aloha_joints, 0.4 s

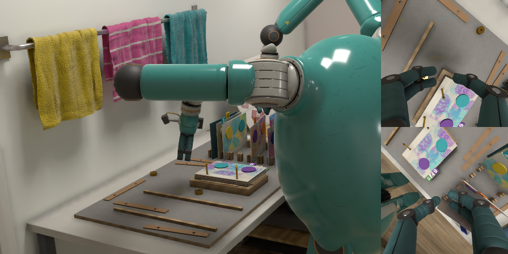R joints 139 53 -129 118 -48 41 -104, 375 -91 214, -1 19 -98, 94 -32 -7, 15, tips 0 -16 145, 12 15 146, -12 16 146. L joints 84 66 -81 121 -108 78 36, 431 202 115, 23 7 -97, 74 -66 13, 27, tips 0 23 130, 12 -21 131, -12 -21 131. Torso joints 484. Base. Camera -927 1153 655, 78 -57 -26, -60 -80 -7
[1.462, 1.145, -1.405, 2.111, -1.878, 1.362, 0.626, 0.21, 0.000, 0.023, 0.130, 0.012, -0.021, 0.131, -0.012, -0.021, 0.131, 2.429, 0.926, -2.260, 2.063, -0.834, 0.723, -1.807, 0.12, 0.000, -0.016, 0.145, 0.012, 0.015, 0.146, -0.012, 0.016, 0.146, 0.484, 0.000, 0.000, 0.000]

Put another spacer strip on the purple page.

[1.365, 1.160, -1.363, 1.702, -1.693, 1.285, 0.741, 0.21, 0.000, 0.023, 0.130, 0.012, -0.021, 0.131, -0.012, -0.021, 0.131, 2.331, 1.159, -2.181, 2.179, -1.172, 0.891, -2.307, 0.03, 0.000, -0.008, 0.142, 0.012, 0.008, 0.144, -0.012, 0.009, 0.144, 0.484, 0.000, 0.000, 0.000]
